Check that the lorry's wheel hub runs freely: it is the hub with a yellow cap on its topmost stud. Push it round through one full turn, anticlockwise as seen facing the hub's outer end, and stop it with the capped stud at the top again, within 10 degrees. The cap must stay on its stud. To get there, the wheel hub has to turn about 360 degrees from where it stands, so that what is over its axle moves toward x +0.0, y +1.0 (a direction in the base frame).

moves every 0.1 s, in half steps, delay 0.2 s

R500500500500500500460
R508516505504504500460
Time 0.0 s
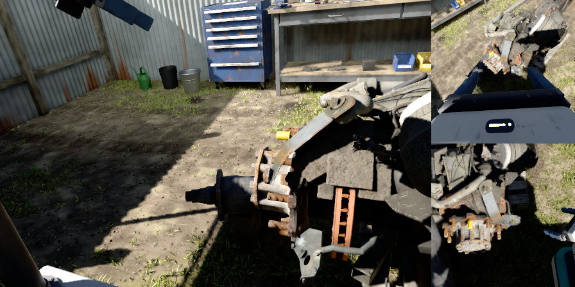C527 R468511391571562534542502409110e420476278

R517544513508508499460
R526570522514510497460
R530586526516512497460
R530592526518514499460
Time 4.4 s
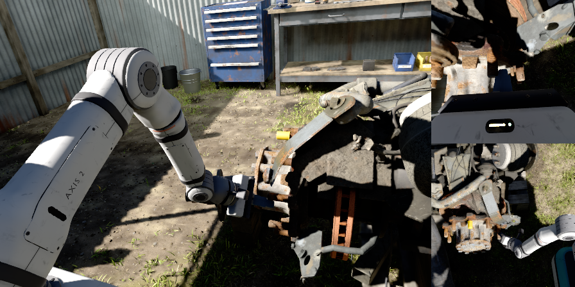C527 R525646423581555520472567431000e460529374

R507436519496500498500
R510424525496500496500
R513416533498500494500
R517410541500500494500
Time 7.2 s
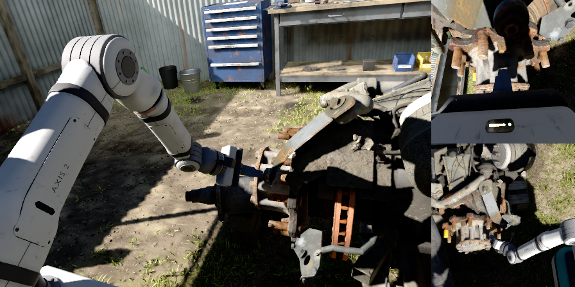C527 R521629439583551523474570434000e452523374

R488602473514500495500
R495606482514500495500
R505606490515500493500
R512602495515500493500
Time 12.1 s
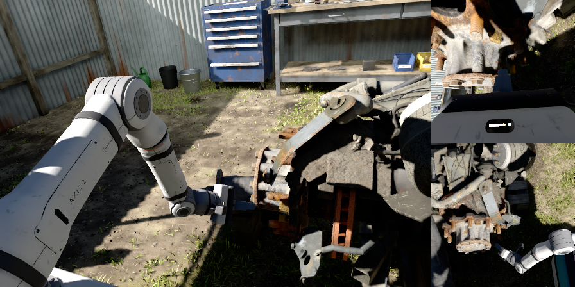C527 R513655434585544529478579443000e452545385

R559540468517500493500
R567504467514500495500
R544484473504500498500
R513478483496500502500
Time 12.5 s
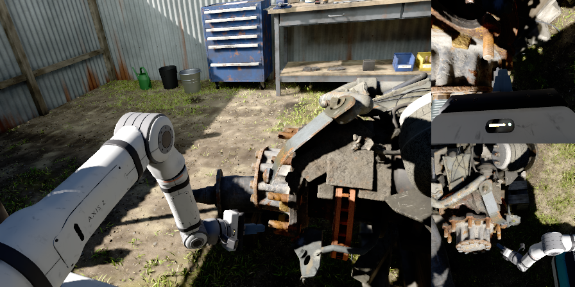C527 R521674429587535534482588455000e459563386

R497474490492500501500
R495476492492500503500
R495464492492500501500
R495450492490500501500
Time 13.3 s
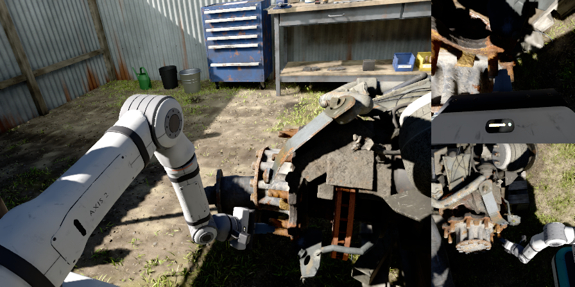C527 R525668422584544531477582447000e464550381

R505380512478500504500
R508378523476500504500
R515380537482500501500
R520384550488502497500
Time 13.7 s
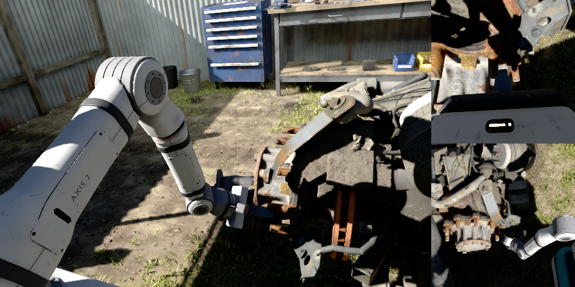C527 R524652420581554523472570434000e460531375

R525390564494500496500
R530398577500500496500
R535412589502498496500
R538428599500498496500
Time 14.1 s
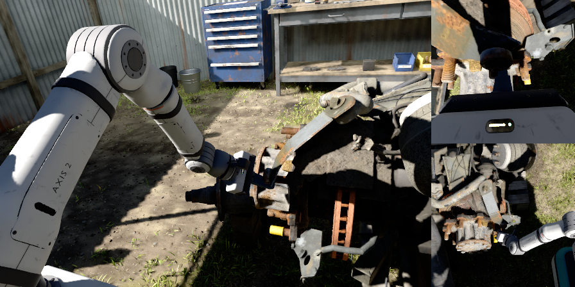C527 R527629427579560512469557424000e456519369

R540448605
R538466603502496498500
R531486589
R523498568500496500500
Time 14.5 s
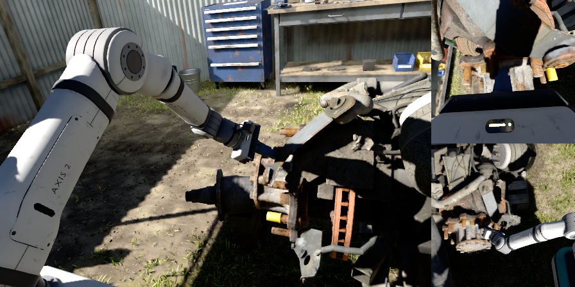C527 R533616441579560510468556423000e457522372

R515502541
R508500523
R505500514502498500500
hold
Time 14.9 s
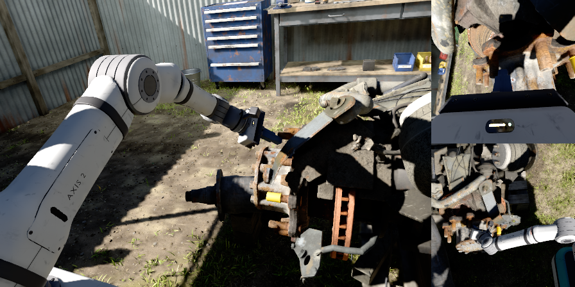C527 R539613458579560511469555423000e459533377

hold
R482508497508496497500
R461518481512496495500
R443530455514498495500
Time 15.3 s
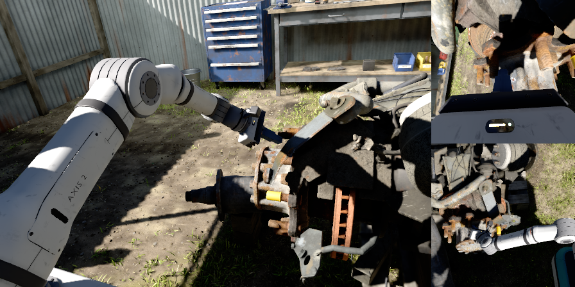C527 R539613458579560511468555423000e459534377

R440538443515500493500
R443548435515500493500
R447558434514500495500
R455570434514500495500
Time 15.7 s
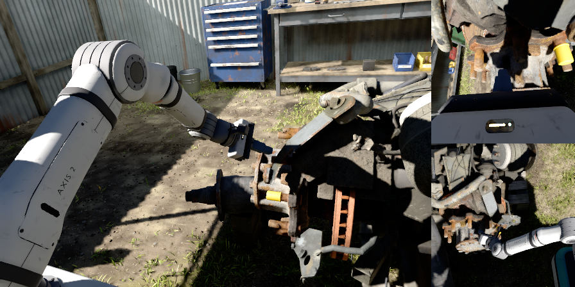C527 R531618452581557517472563428000e454525374

R465580439514500495500
R474590450514500495500
R481594460514502495500
R486602471514502495500
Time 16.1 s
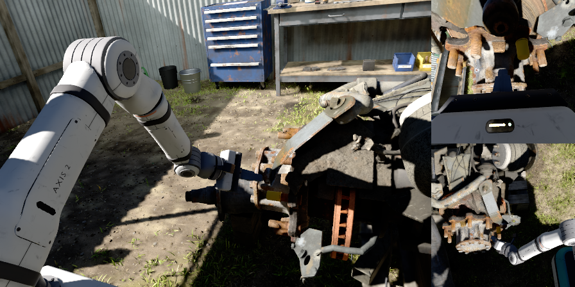C527 R519634436583550524475572435000e452525375

R493604481514500495500
R505606490512498495500
R515602493512500495500
R525584494514500495500
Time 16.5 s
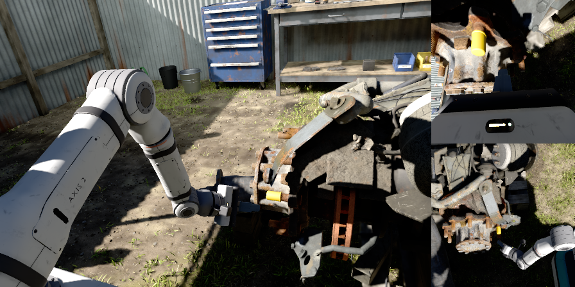C527 R516656429585544529478580444000e454542382

R535558493515500493500
R541520489515500493500
R539490487512498495500
R525474486504498498500
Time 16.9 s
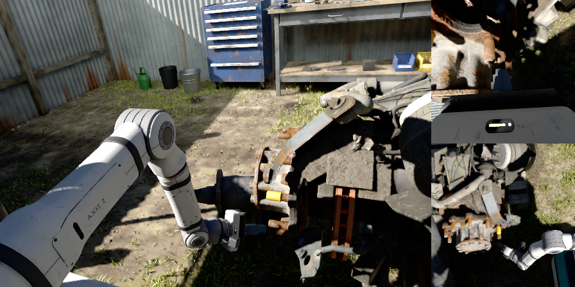C527 R521674427587537533481586452000e460562386

R507472489496500502500
R497472490492500503500
R495470492492500503500
R495456490490502503500
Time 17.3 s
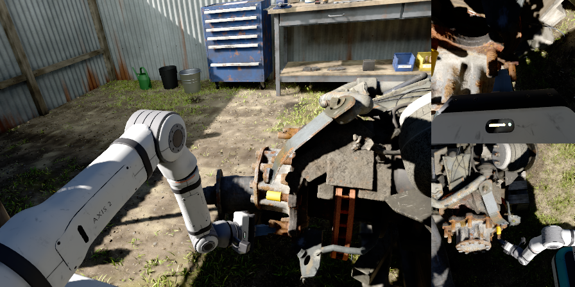C527 R526671425587534535483588456000e464560383

R495440490490502501500
R495420490488502499500
R495406492484500501500
R498392498480500504500
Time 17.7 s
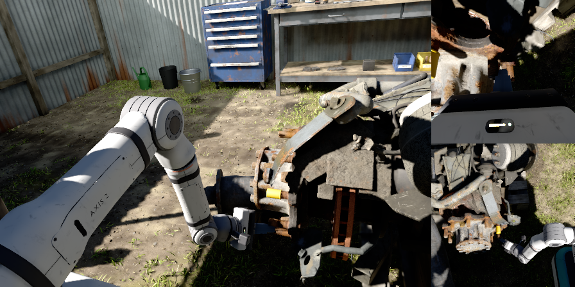C527 R525669423585543532478582448000e464551381

R502382506476500504500
R509374519476502504500
R513370533478502502500
R520374548486500499500
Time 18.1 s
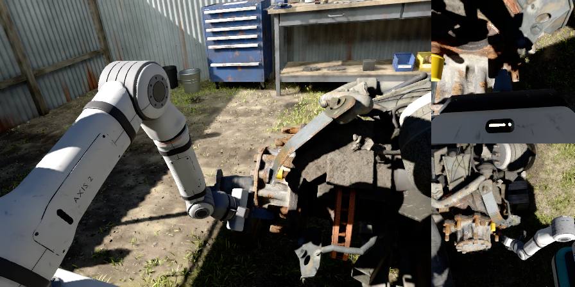C527 R524651420581554522472569433000e461532376

R524386558494500496500
R524410558
R520436552500500494500
R513462537
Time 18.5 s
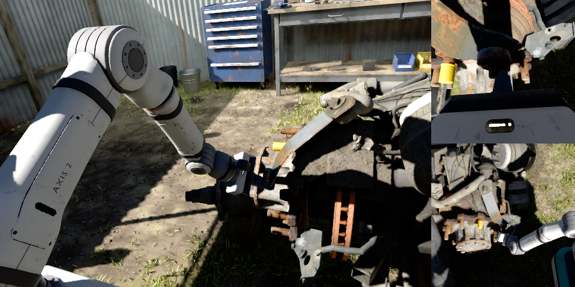C527 R527630427579560513469558425000e457519369

R508478523
R503490510
hold
hold
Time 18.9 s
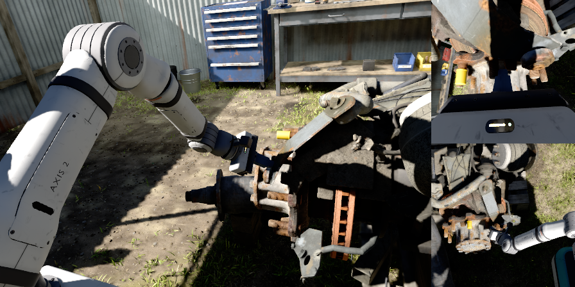C527 R530621435580558513470558425000e456519369

R487502493
R469508484502498500540
R443506480500498500540
R425496486500500500540
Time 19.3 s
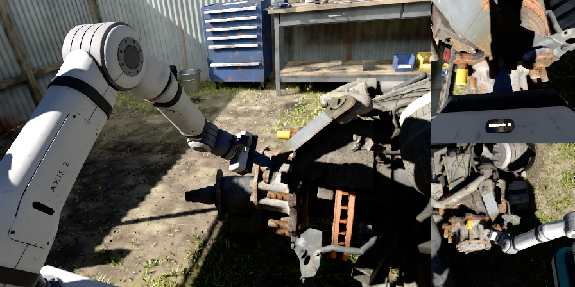C527 R530621435580558513470558425000e455518369

R410486495500500500540
R404480498500500500540
R406478503500500500540
R411478503500502500540
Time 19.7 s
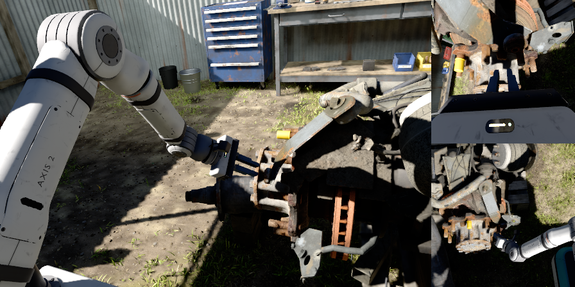C527 R517621432580558514470559425016e447513368

R425480504500502502540
R444484504498500502540
R470490502500500500540
R492498501500500500540
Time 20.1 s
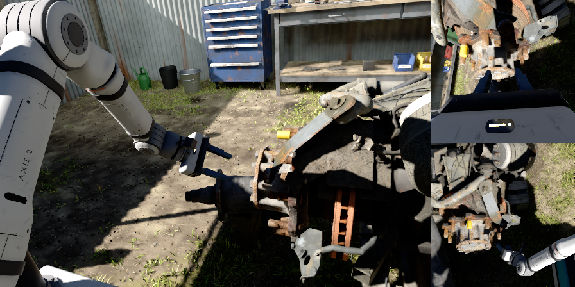C527 R496616433580558514470559425057e436508367

R500500500500500500535
hold
R500500500
hold
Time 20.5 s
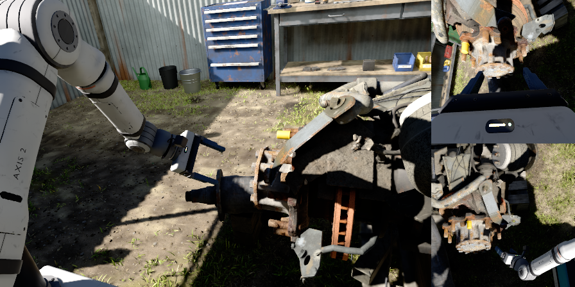C527 R492614433580558514470559425093e434508367

hold
hold
hold
hold
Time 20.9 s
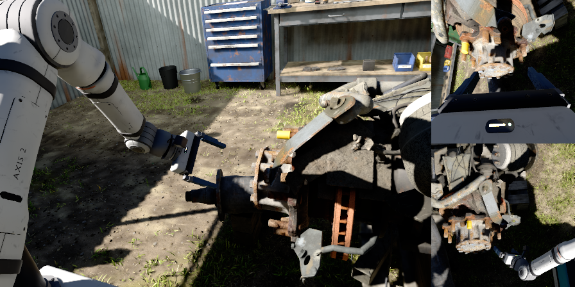C527 R492615433580558514470559425110e434508367

hold
hold
hold
hold
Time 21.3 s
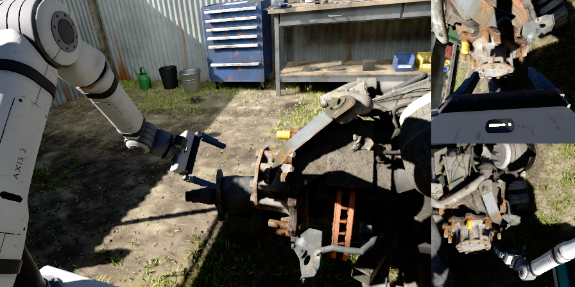C527 R492615433580558514470559425110e434508367

hold
hold
hold
hold
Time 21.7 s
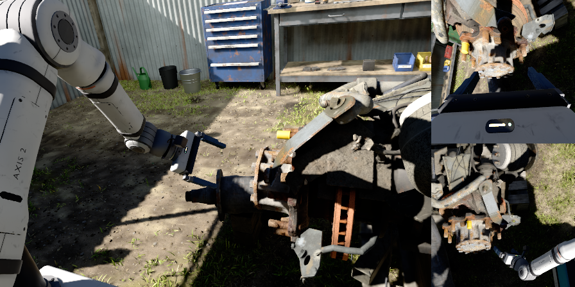C527 R492615433580558514470559425110e434508367

done
